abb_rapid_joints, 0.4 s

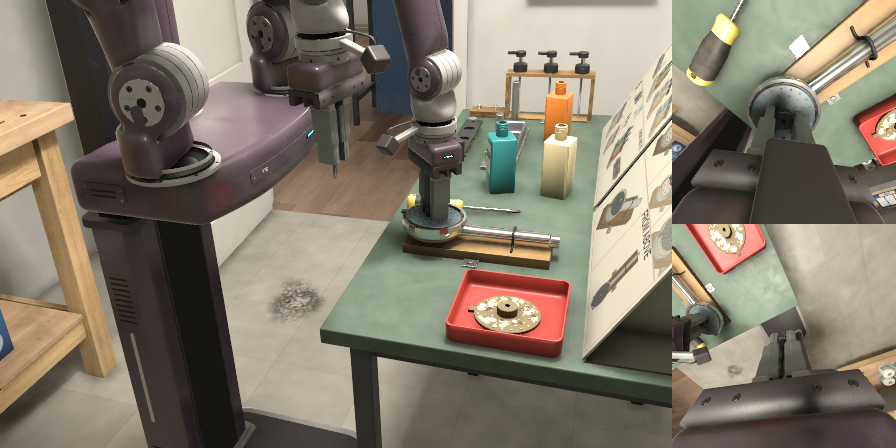R joints -10 -14 20 131 0 44 -154, 282 -149 251, 1 0 -100, -27 -96 0, 10. L joints -20 19 38 106 0 17 61, 354 83 70, -1 0 -100, 65 -76 -1, 27. Torso joints 733. Base. Camera 618 -927 577, -36 82 -45, 93 37 -7
T_ROB_R: MoveAbsJ [-10.3,-14.4,19.7,130.6,-0.2,43.6,-154.1], vmax, fine, tool0;
T_ROB_R: g_MoveTo 9.8;
T_ROB_L: MoveAbsJ [-19.9,19.1,38.2,106.3,-0.3,16.9,60.6], vmax, fine, tool0;
T_ROB_L: g_MoveTo 26.9;
Set_torso [733.3];
Set_base [0.0,0.0,0.0];

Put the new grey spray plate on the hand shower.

T_ROB_R: MoveAbsJ [-10.3,-14.3,19.7,130.5,-0.2,43.6,-154.2], vmax, fine, tool0;
T_ROB_R: g_MoveTo 0.0;
T_ROB_L: MoveAbsJ [-20.0,20.0,38.6,105.7,-0.4,16.1,60.9], vmax, fine, tool0;
T_ROB_L: g_MoveTo 17.0;
Set_base [0.2,-0.1,0.0];
